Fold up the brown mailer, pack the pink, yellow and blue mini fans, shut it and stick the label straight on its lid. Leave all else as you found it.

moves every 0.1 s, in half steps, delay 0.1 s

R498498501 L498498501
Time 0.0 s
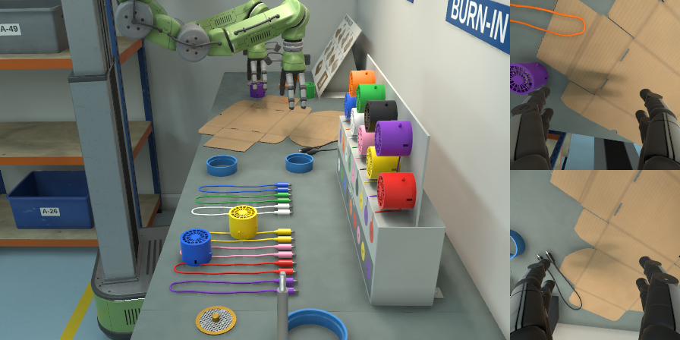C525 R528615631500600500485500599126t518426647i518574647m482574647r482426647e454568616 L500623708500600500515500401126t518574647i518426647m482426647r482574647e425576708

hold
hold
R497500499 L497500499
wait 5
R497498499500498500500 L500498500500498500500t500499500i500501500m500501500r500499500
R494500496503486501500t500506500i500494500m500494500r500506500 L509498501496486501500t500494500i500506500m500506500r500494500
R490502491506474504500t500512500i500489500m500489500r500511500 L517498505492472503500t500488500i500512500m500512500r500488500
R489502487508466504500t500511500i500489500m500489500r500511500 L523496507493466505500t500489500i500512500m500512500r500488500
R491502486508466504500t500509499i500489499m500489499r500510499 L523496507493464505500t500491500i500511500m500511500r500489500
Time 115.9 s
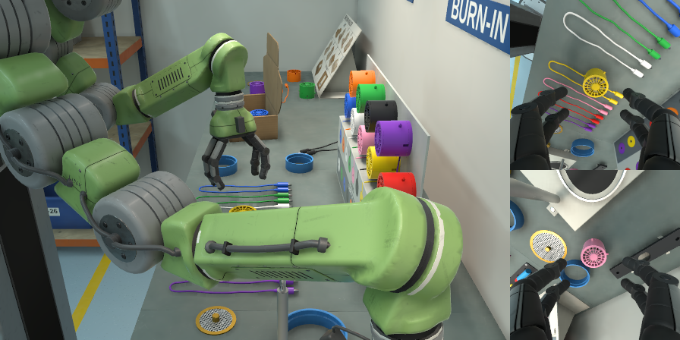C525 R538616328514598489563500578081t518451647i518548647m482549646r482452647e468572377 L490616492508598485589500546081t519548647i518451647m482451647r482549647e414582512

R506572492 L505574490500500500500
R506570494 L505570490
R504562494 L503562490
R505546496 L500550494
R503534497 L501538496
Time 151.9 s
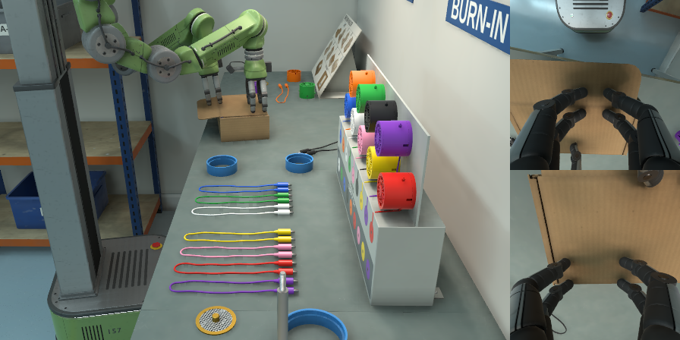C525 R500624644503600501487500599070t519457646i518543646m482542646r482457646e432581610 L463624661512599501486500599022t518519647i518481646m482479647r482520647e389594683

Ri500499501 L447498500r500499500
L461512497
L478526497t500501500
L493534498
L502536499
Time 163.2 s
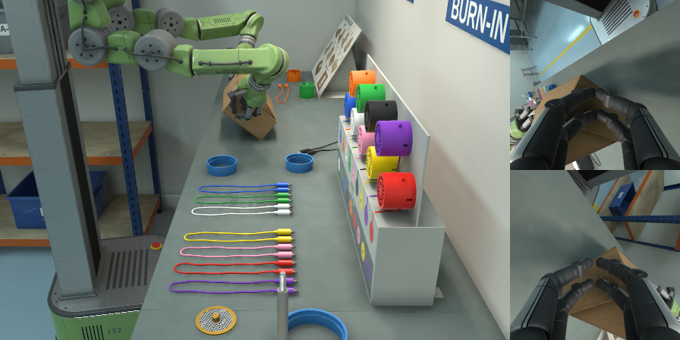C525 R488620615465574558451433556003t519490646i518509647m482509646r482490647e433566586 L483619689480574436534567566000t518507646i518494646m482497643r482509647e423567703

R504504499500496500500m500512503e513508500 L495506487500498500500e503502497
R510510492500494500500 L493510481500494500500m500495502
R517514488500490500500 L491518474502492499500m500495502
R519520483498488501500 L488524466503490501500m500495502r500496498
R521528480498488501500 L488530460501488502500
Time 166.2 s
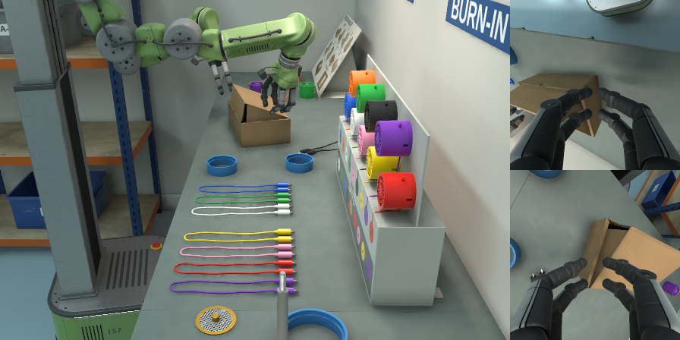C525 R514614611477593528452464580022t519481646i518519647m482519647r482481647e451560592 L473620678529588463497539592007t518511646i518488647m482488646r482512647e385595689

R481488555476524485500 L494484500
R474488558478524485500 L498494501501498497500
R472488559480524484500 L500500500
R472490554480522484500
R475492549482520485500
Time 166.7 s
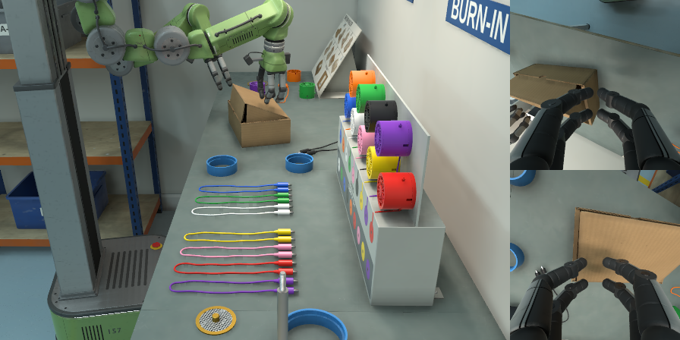C525 R510611625494599510467488594022t519481646i518519647m482519647r482481647e440567601 L472616679537588470490535593005t518510646i518490646m482489646r482511647e380596688

R482492538487516488500
R490494520494508494500
hold
R499500498500500500500
hold
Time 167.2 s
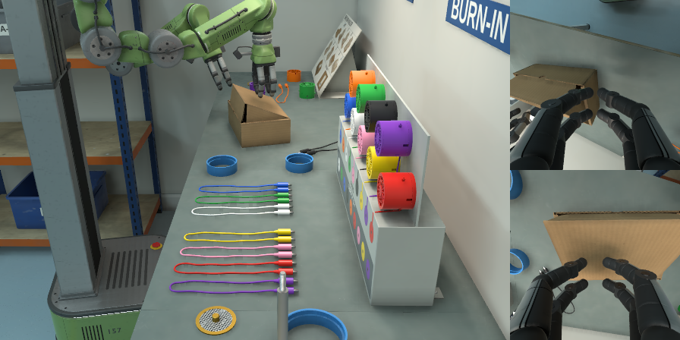C525 R506609633504600500477500597022t519481646i518519647m482519647r482481647e435569606 L472616679537588470490535593005t518510646i518490646m482489646r482511647e380596688

L497498499
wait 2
R497498499 L498498501
hold
L497498499
L497498499
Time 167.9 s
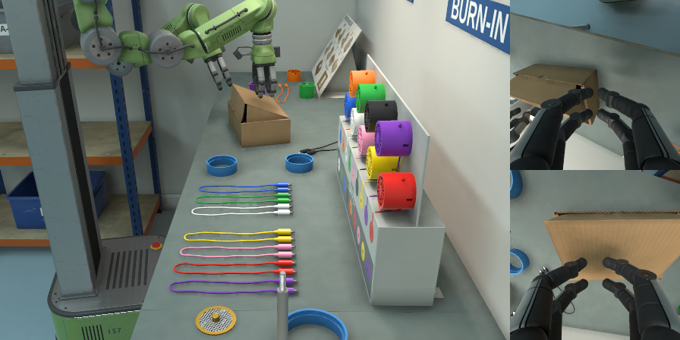C525 R506610633504600501477500597022t519481646i518519647m482519647r482481647e435569606 L472616679537588470490535593005t518510646i518490646m482489646r482511647e380596688

hold
R496500499
R488510496500502500500
R478522491500504500500
R476528491
R481524494
R486524496
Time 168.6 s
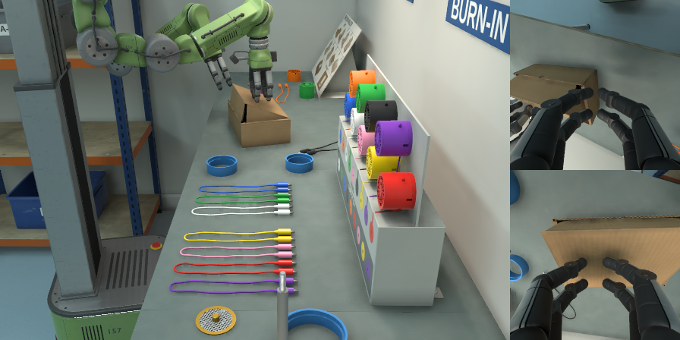C525 R503613631504600500479500598021t519481646i518519647m482519647r482481647e432573605 L472616679537588470490535593005t518510646i518490646m482489646r482511647e380596688

R488524496
R490516497
hold
hold
R493510498
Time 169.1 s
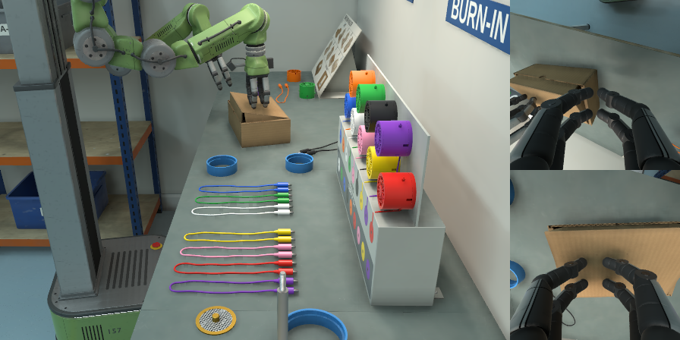C525 R501618631503600501479500598021t519481646i518519646m482519647r482481647e429575604 L472616679537588470490535593005t518510646i518490646m482489646r482511647e380596688

R489520498
R487526498
R489524500
R495518498
R497512499
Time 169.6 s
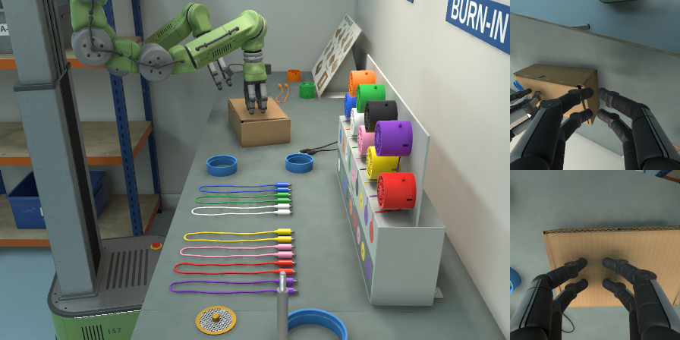C525 R499623631503600500479500598021t519481646i518519646m482519647r482481647e427578603 L472616679537588470490535593005t518510646i518490646m482489646r482511647e380596688

R497508499i500501501
hold
hold
hold
R501474497499498498500t500501499i500498499m500497499r500503499 L511496494508512499500
R506450494498494494500t500505498i500492497m500492497r500509497 L524492490515526499500
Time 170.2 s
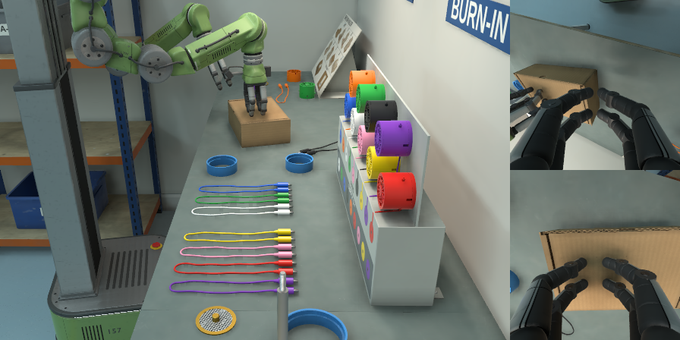C525 R499624631503600501479500598021t519481646i518519647m482519647r482481647e427579603 L472616679537588470490535593005t518510646i518490646m482489646r482511647e380596688

R521446488496486489500t500510497i500485495m500486495r500515495 L531490487519532500500
R531464481494478483500t500512496i500483493m500483493r500517493 L531492487519532500500
R538476476492472477500t500497502i500503502m500503502r500497502 L531490487518532498500
R540484475490472476500i500511504m500510504r500490504 L530490489518532498500
R540488475490472476500m500510504r500490504 L530490489517534500500
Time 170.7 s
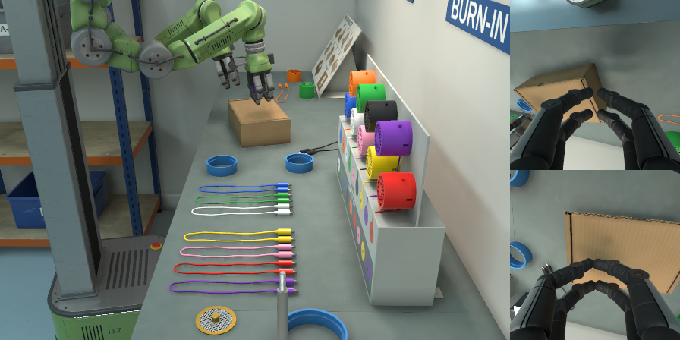C525 R506614627515599498465507594000t519490644i518505642m482507642r482493643e428576603 L479615676530592475515521597005t518510646i518490646m482489646r482511647e392592688

R540490475488472479500i500506502 L530492488517534500500
R540490475488472479500 L530490488515534501500
R539490478486474477500 L530492488515532501500
R538492476486474477500 L530490489515532501500
R538490476484474478500 L530492488515534501500
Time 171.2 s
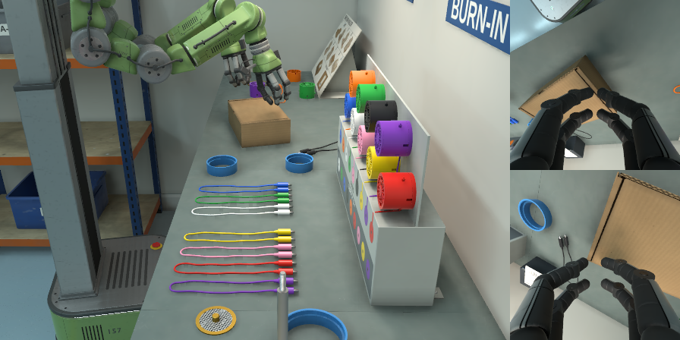C525 R517612621535594494446525581017t519483647i518517646m482517646r482484647e427579601 L487613673522596481544507590005t518510646i518490646m482489646r482511647e404586687

R540490475482474479500 L530490489513534502500
R539490478482476479500 L530490489514534504500
R538492476482476479500 L530490489512534504500
R540490475479476478500 L530492488512534504500
R540490475478478478500 L530492488511534502500
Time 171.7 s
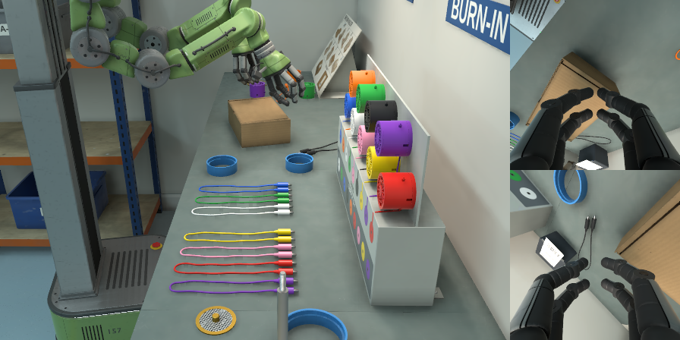C525 R529609615553584490437547561017t519483647i518517647m482517646r482484647e426582600 L496611671514598488569499572005t518510646i518490646m482489646r482511647e416579684

R539490478478478480500 L530490489511536502500
R538492476478478480500 L530490489510536505500
R538490476476480481500 L530490489510534505500
R538492476476480479500 L530492489510534505500
R539490478474480480500 L530492489508534506500
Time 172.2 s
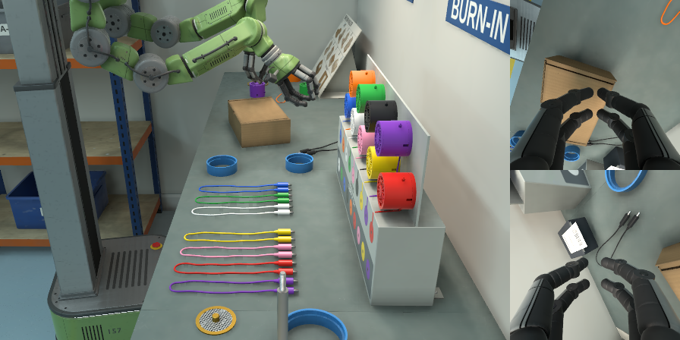C525 R540607608569571487437568537017t519483647i518517647m482517646r482484647e425585598 L504609668507600494588497547005t518510646i518490646m482489646r482511647e427570681

R539492478474482480500 L530490488508534506500
R540490475474484481500 L526490489506532506500
R538492476473484482500 L515494495504522505500
R535492479473486482500
R521494488483492487500 L498498501
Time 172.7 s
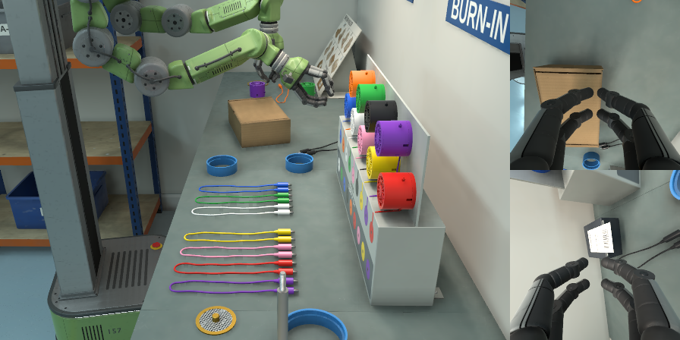C525 R552605602582555484446583509017t519483647i518517647m482517646r482484647e426587597 L511607665500600499598501520005t518510646i518490646m482489646r482511647e436561678

R507494495494496494500
hold
hold
hold
hold
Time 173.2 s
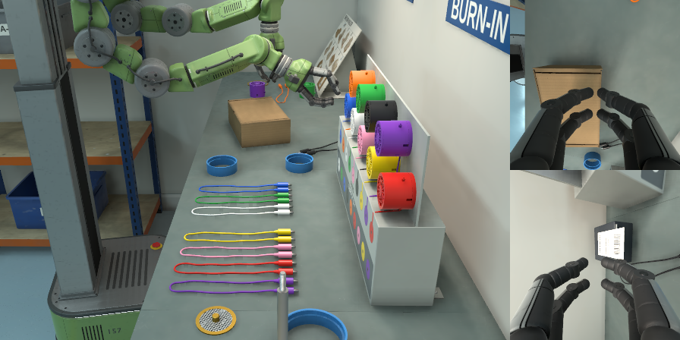C525 R555604600586549484450587500017t519483647i518517647m482517646r482484647e426587596 L511607665500600500598500520005t518510646i518490646m482489646r482511647e437561678

L499500503
R499498503 L499502503
hold
hold
hold
R497520492501500496500
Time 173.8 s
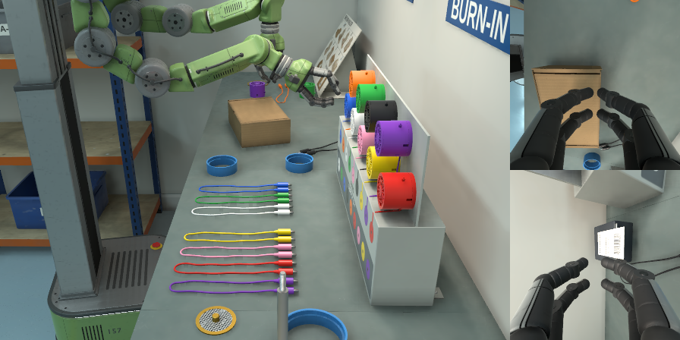C525 R555604601586549484450587500017t519483647i518517647m482517646r482484647e427587596 L511608666500600499598500520005t518510646i518490646m482489646r482511647e437561678

R498542484500500489500
R498562475499500485500
R501568472500502483500
R504576469500502481500
R509576471500500483500
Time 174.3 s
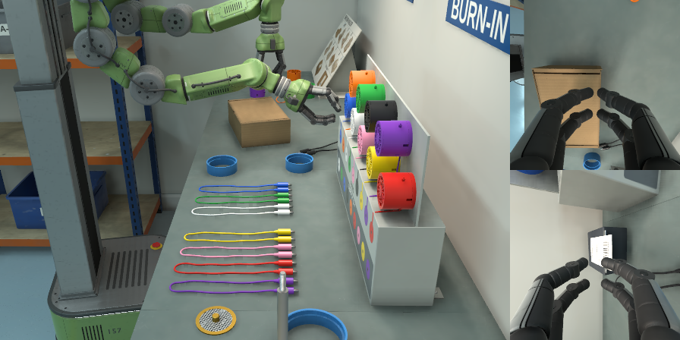C525 R556617595590540483460592501018t519483647i518517647m482517646r482484647e423592595 L511608665500600499598500520005t518510646i518490646m482489646r482511647e437561678

R524558479500498489500
R540536486
R542514492499500498500
R532506495
R518498498
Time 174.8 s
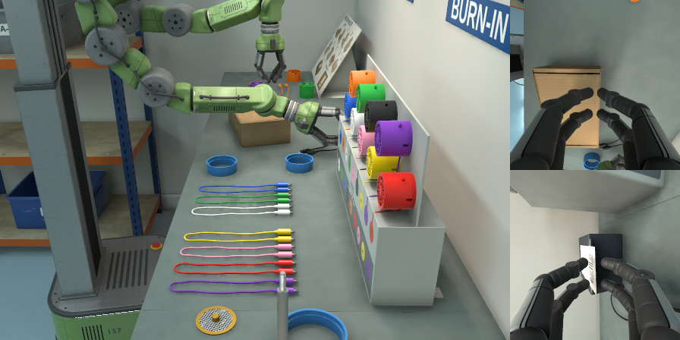C525 R564628591593534484466594501018t519483647i518517647m482517646r482484647e429593594 L512608665500600500598500520005t518510646i518490646m482489646r482511647e437561678

hold
hold
Rt500503500i500497500m500498500r500503500
Rt500505500i500495500m500496500r500505500
Rt500505500m500495500r500505500
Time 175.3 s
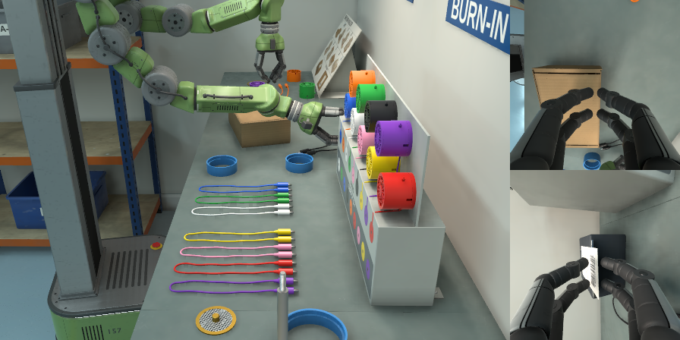C525 R566628590593534484466594501015t519485647i518516647m482516646r482485647e432592594 L511608665500600499598500520005t518510646i518490646m482489646r482511647e437561678

Rt500505500i500495500m500495500r500505500
Rt500505500i500495500m500495500r500505500
Rt500505500i500495500m500495500r500505500
Rt500505500i500495500m500495500r500506500
Rt500504500i500495500m500495500r500501500
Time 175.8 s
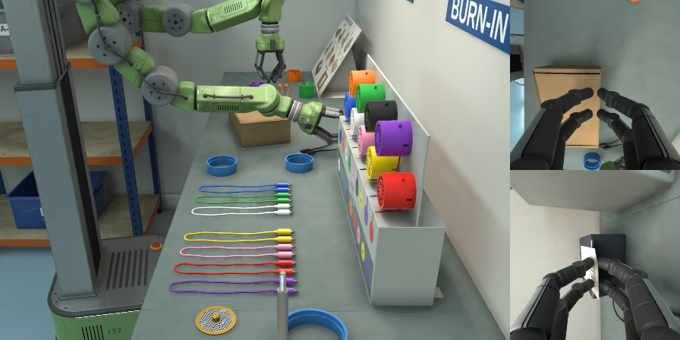C525 R566628591593534484466594501001t519492647i518509647m482509647r482491647e432592594 L511608665500600499598500520005t518510646i518490646m482489646r482511647e437561678

Rt500502499i500496498m500498499r500504498
Rt500506497i500490495m500492496r500511495
Rt500510494i500485492m500487493r500517491
Rt500511494i500483492m500486493r500518491
Ri500484492
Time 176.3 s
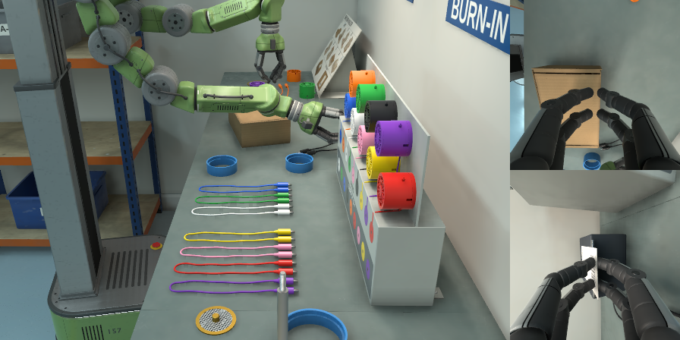C525 R566628591593534484466594501000t519495646i518507646m482506646r482493646e432592594 L511608665500600499598500520005t518510646i518490646m482489646r482511647e437561678

hold
hold
R492484501
R486466503
R474448505
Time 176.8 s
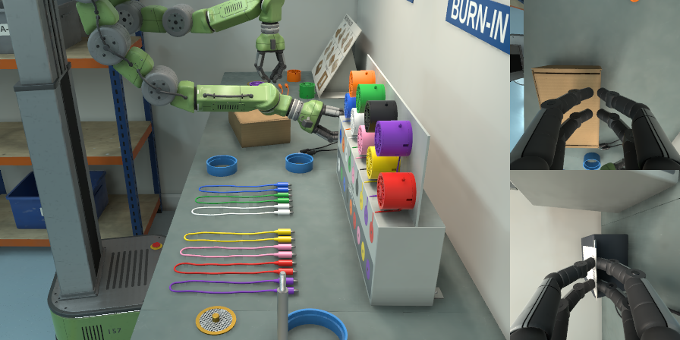C525 R566627590593534484466594501000t519495646i518506646m482505645r482494646e432592594 L512608665500600499598500520005t518510646i518490646m482489646r482511647e437561678

R465430508
R456420509
R450420513
R438442528499498498500
R425468545499494498500
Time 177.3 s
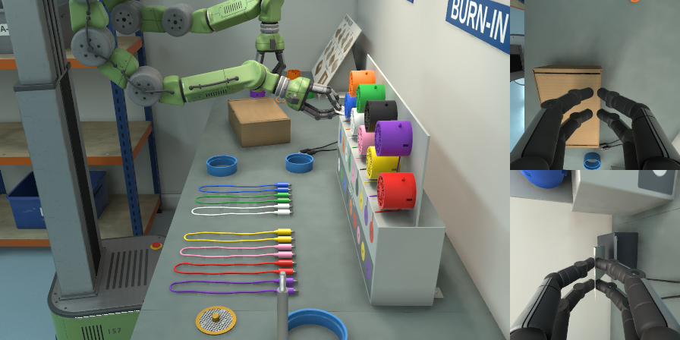C525 R555609593593534484466594501000t519495646i518506646m482505645r482494646e422592593 L511608665500600499598500520005t518510646i518490646m482489646r482511647e437561678

R415488555499492498500
R412492558499492498500
R412498558501494497500
R413498560501494497500
R415500559501492497500
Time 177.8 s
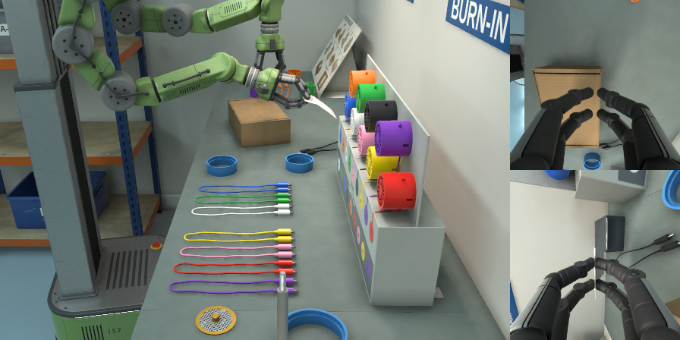C525 R533607607594533490467594499000t519495646i518506646m482505645r482494646e403595592 L511608666500600499598500520005t518510646i518490646m482489646r482511647e437561678

R415498559499492498500
R414498558499492498500 L498498501
R414498558499492498500
R414500558501492497500
R415500559501492497500
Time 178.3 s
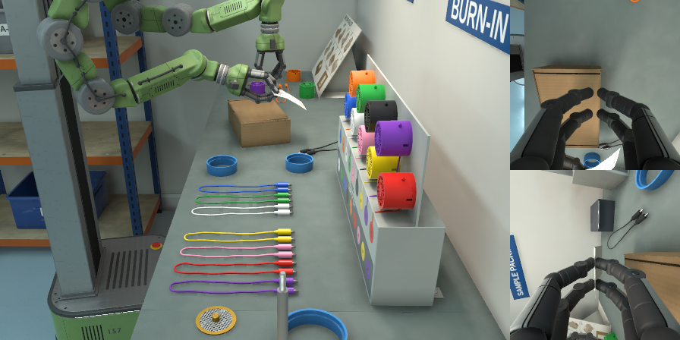C525 R511606622595532496468595496000t519495646i518506646m482505645r482494646e387596586 L511608666500600499598500520005t518510646i518490646m482489646r482511647e437561678

R420498556501494497500
R429498550499494498500
R439500543499494498500
R452500534
R471500521
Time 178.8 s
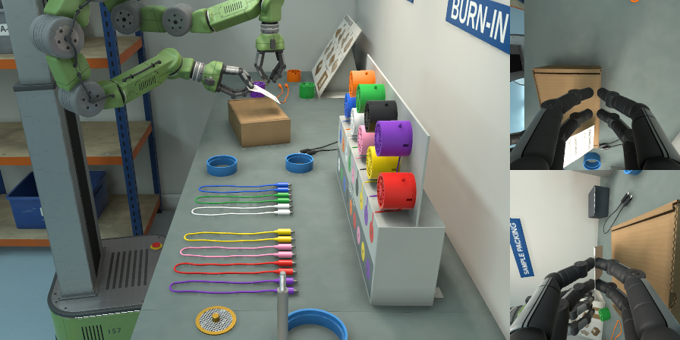C525 R493606634595531501470595495000t519495646i518506646m482505645r482494646e382595578 L511608666500600499598500520005t518510646i518490646m482489646r482511647e437561678

hold
hold
R500498500500498500500
hold
hold
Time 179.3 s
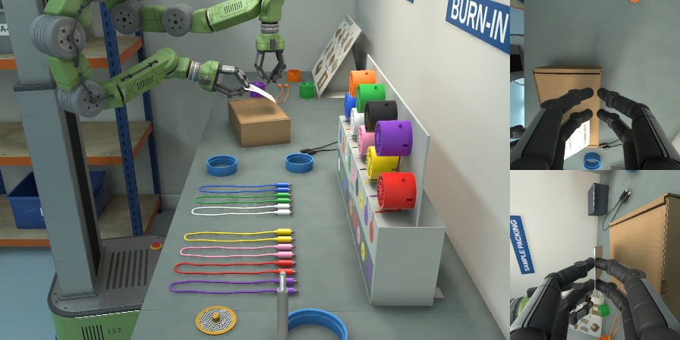C525 R491606636595531502470595495000t519495646i518506646m482505645r482494646e382595576 L511608666500600499598500520005t518510646i518490646m482489646r482511647e437561678

R499512503498498507500i500486493m500488494 L500506483
R503526503498496513500 L502514463
R509534501498498511500 L504520446
R511536500 L505524435501498497500
R504532501 L505526428
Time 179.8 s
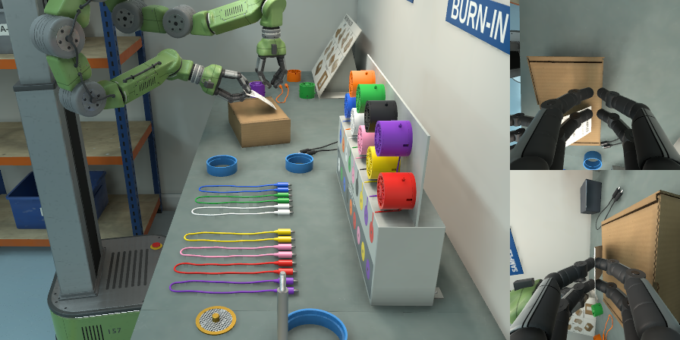C525 R492612636593537503463593493000t519495646i518506646m482505645r482494646e382595578 L512611657500600500598500520005t518510646i518490646m482489646r482511647e438562675

R500526500 L501530430500498500500
R496522501 L496532440
R494520500 L490534455
L486532471
R496502501 L485528482
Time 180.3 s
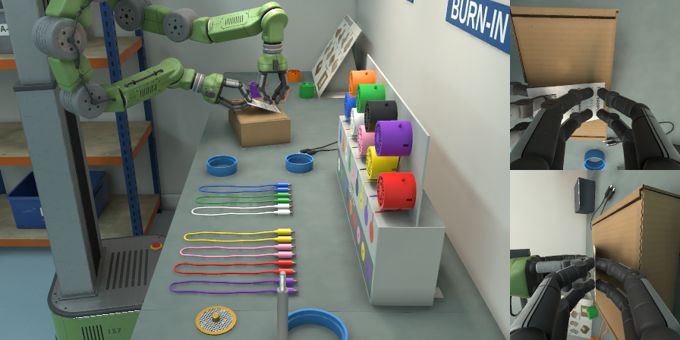C525 R493618636593537503463593493000t519495646i518506646m482505645r482494646e383596578 L512620642499600500598501521005t518510646i518490646m482489646r482511647e440563667

L489522493
L494516500
L496512501
L496512501r500499500
L496512501
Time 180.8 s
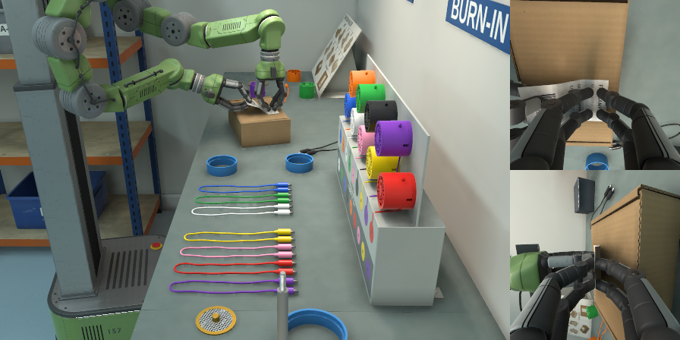C525 R492618636593537503463593493000t519495646i518506646m482506645r482494646e382596578 L511624640500600500598500521004t518509646i518490646m482489646r482510646e438566666

Rt500508496i500489495m500491496r500511495 L496512501500500500500i500500501
Rt500503499i500496499m500497499r500504499 Lt500501501m500501501
Rt500499500i500501500m500501500r500499500 Lr500501501
Rt500499500i500501500m500501500r500499500
Rt500498500i500502500m500502500r500498500 Lt500502501
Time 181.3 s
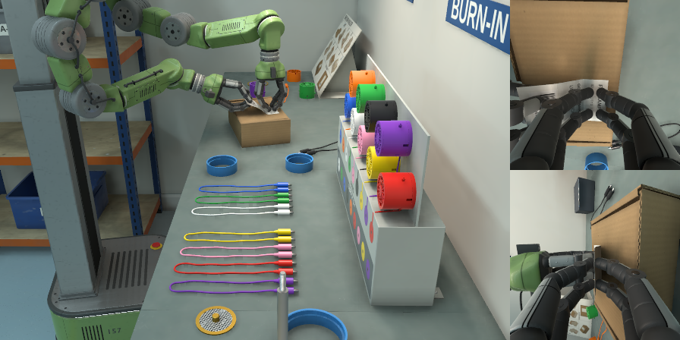C525 R492618636593537503463593493000t519493646i518507646m482507646r482493647e383596578 L511624640501600500598499522003t519509646i518490647m482490647r482509646e438567666

Rt500498500i500502500m500502500r500498500
Rt500494500i500506500m500506500r500494500 Lr500502501
Rt500489500i500511500m500514500r500488500
Rt500485500i500515500m500521500r500484500 Lt500503502
Rm500521500 Li500499501
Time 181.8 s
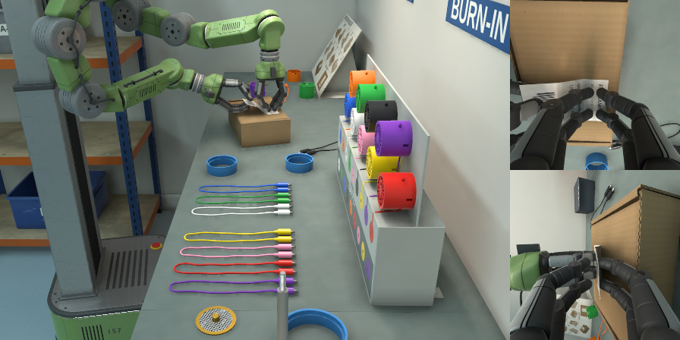C525 R492618636593537503463593493015t519484647i518515646m482515646r482485647e383596578 L511624640501600500598499521003t519509646i518490647m482490647r482509646e438567666

Rm500517500
Ri500503500m500513500 Li500499500m500500499
Rm500512501 Lt499504501
R498502501 Li500498500
Lr500503501
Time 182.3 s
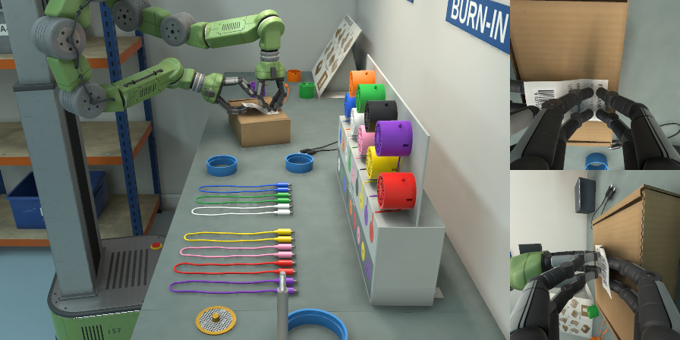C525 R493617636593537503464593493033t519475646i518525646m482526645r482476646e383596578 L511624640501600500598499521003t519509646i518490647m482490646r482509646e438566666

R498498501m500511502 Lm500500501
R497498499m500510502 Lt500505502
R496498499
R492500501i500499500m500506501
R491502499m500504501
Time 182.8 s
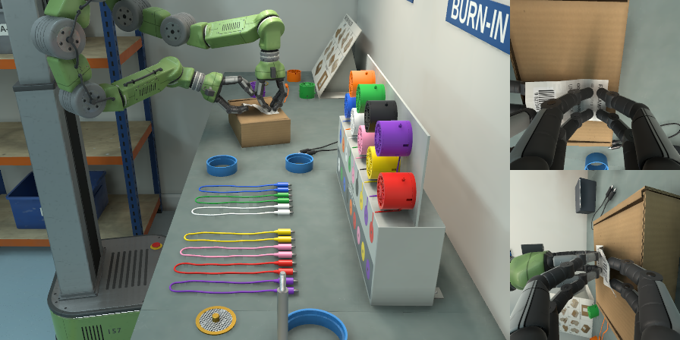C525 R492617636593537503463593493034t519475646i518526646m482531647r482475647e382596578 L511624640501600500598499521004t518509646i518490646m482491647r482510646e438567666

R493502498m500503501 Lm500499500r500503501
R491502499m500501501 Lt500505502
R491502499m500501500 Li500499501
R491500499m500499500
R494500500
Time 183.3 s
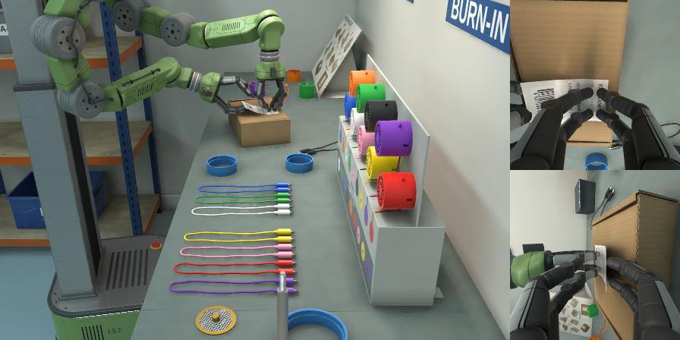C525 R490617636593537503463593493033t519475646i518525646m482530648r482475647e382595576 L511624640501600500598499521004t518509646i518490646m482490646r482510646e438567666

R496500499m500499500 Lt500505503i500499501r500503502
R496500499m500498500
R496498499
R496498499m500497499 Lt500506502
R496500499m500497499
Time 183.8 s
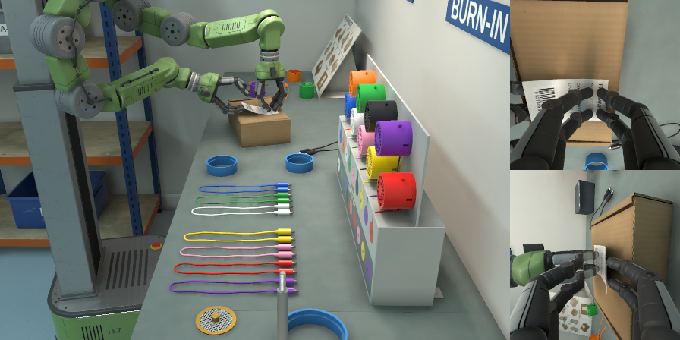C525 R489617636593537503463593493033t519475646i518525646m482528647r482475647e381595576 L511624640501600500598499521004t518509647i518490647m482490647r482510647e438567666

R494500500 Lr500504501
R494500500 Li500499500
hold
R494500500
R492500501
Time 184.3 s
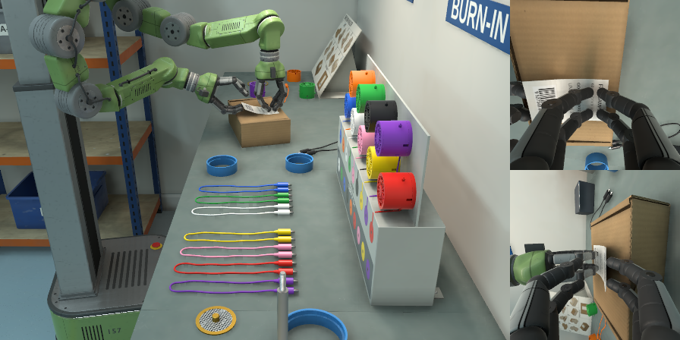C525 R488617635593537503463593493033t519475646i518525646m482525647r482475647e381595575 L511624640501600500598499521004t518510646i518490647m482490647r482510646e438567666

R491500499
R489500498
R486500496
R484500497
R489500498
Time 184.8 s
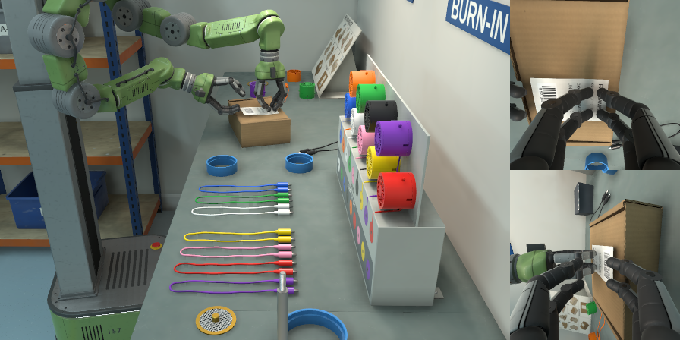C525 R485617635593537503463593493033t519475646i518525646m482525647r482475647e380594573 L511624640501600500598499521004t518510646i518490647m482490647r482510646e438567666

hold
Lr500503502
hold
Lt499506503
hold
R489494500
R469486496499500504500 Li500501500
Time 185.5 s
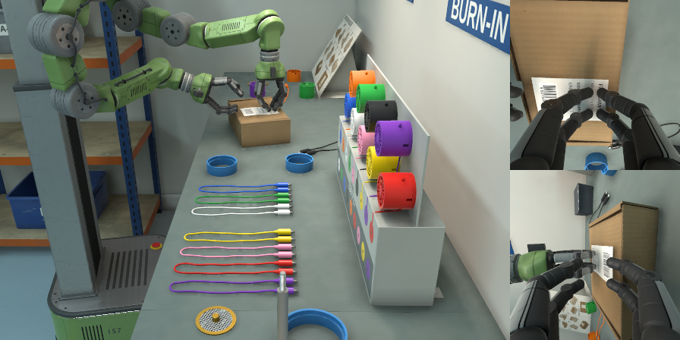C525 R484617635593537503463593493033t519475646i518525646m482525647r482475647e380594571 L511624640501600500598499522005t518510647i518489647m482490647r482510647e438567666

R469480479497500510500
R494476451495500517500
R520474430496500520500 Lt500507502
R536472422496500520500
R544476421496500520500 L497504503
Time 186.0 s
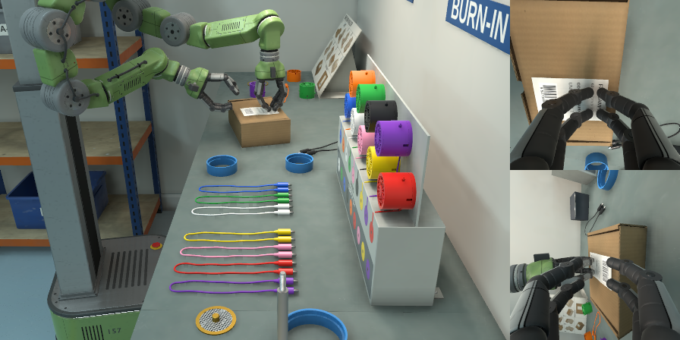C525 R481613626588547502454588491033t519475646i518525646m482525647r482475647e374590569 L511624640501600500598499522004t518510647i518490647m482490647r482510647e438567666

R546476420494500519500 L497488503r500503501
R542478426494500519500 L478480499
R536480432495500517500 L444484490t500499500r500500499
R529482443496500514500 L432498488t500495498r500498499
R520484455498500511500 L458512494t500494498
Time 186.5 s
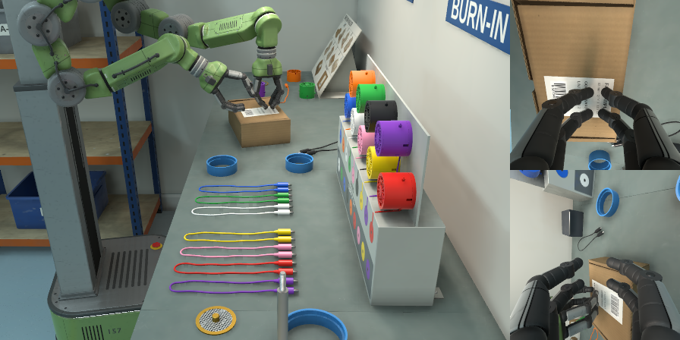C525 R493607606579561500439578488033t519475646i518525646m482525647r482475647e372588583 L506622639500600500598500521010t518516649i518490647m482490647r482513648e434569666

R513490470498500507500 L487518498r500498499
R508496487 L501520502
L501514502
R499500503498502501500
R498500501 L496500501
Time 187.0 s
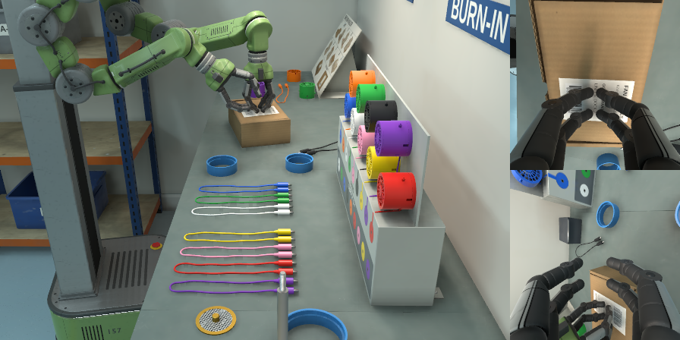C525 R496605599575566500435575487033t519475646i518525646m482525647r482475647e376588587 L501624638501600500598499521003t519509646i518490646m482490646r482510646e430572667

L496484501t500502501i500499500r500500501
L478476497
L444482490
L432500488
L459512493t500499500
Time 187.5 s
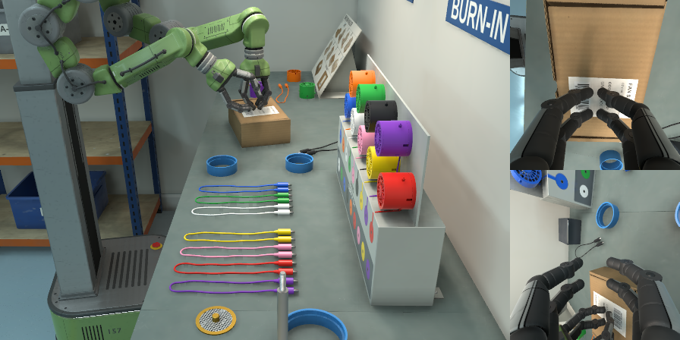C525 R497606599575566499434574487033t519475646i518525646m482525647r482475647e377588587 L497621637500600500598500521005t518511647i518490646m482490646r482510647e426573667

L487518500
L500520500
L502516499
L498508501t500501500r500501500
L494498502
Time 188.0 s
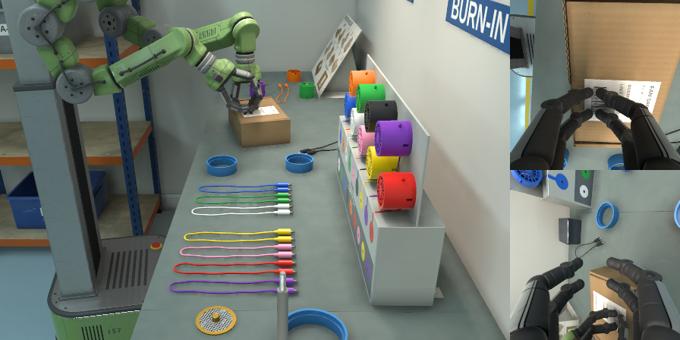C525 R496606599575566499435574487033t519475646i518525646m482525647r482475647e377588587 L492625636501600500598499521003t519508646i518489646m482490646r482508646e422576667

L496482501t500503500i500501500
L500462506t500502500r500502500
L502444516497500499500r500501500
L505442539493500498500t500506500i500494500m500494500r500506500
L510452566489500498500t500511500i500488500m500489500r500511500
